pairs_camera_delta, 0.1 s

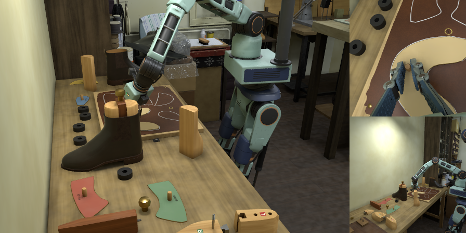R -201 -11 1443, -42 55 72, 70 -31 65, 15. Base. Camera 658, 0 -91 -42

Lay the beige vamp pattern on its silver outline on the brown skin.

position x=+0 y=+0 z=+0 rotation rx=+0.1 ry=+0.0 rz=+0.1 grip=+33
